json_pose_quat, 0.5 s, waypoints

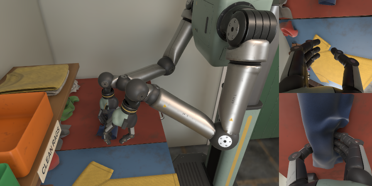R 546 -1 820, 0 0 -100, 100 -9 0, 47, tips 0 -35 145, 23 30 147, 0 30 147, -23 30 147. L 507 249 933, 37 -1 -93, -92 8 -37, 29, tips 0 24 145, 23 -23 147, 0 -23 147, -23 -23 147. Base. Camera 444 830 1511, -5 -84 -54, -100 7 -3
{"right": {"position": [0.546, -0.001, 0.820], "rotation": [0.001, -0.739, -0.674, -0.002], "gripper": 0.047, "thumb": [0.000, -0.035, 0.145], "index": [0.023, 0.030, 0.147], "middle": [0.000, 0.030, 0.147], "ring": [-0.023, 0.030, 0.147]}, "left": {"position": [0.507, 0.249, 0.933], "rotation": [0.138, -0.666, 0.721, -0.132], "gripper": 0.029, "thumb": [0.000, 0.024, 0.145], "index": [0.023, -0.023, 0.147], "middle": [0.000, -0.023, 0.147], "ring": [-0.023, -0.023, 0.147]}, "base": [0.000, 0.000, 0.000]}

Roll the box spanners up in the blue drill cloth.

{"right": {"position": [0.546, -0.001, 0.819], "rotation": [0.000, -0.739, -0.674, -0.002], "gripper": 0.028, "thumb": [0.000, -0.020, 0.141], "index": [0.023, 0.022, 0.145], "middle": [0.000, 0.021, 0.145], "ring": [-0.023, 0.022, 0.145]}}
